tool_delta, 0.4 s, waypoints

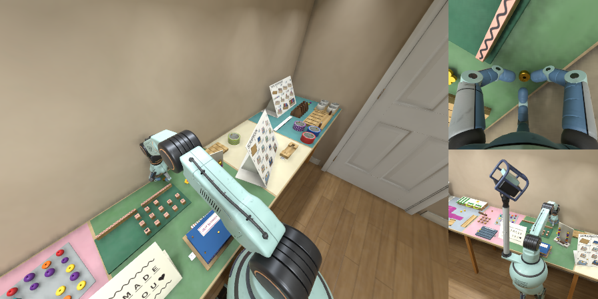R -356 720 540, -3 100 2, -84 -4 55, 29, tips 0 -23 133, 19 11 132, -20 11 132. Base. Camera 741, 0 67 74, 100 0 0

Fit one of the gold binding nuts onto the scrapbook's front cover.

R501502525500500500499t500500499i500500500m500500500 B500500500
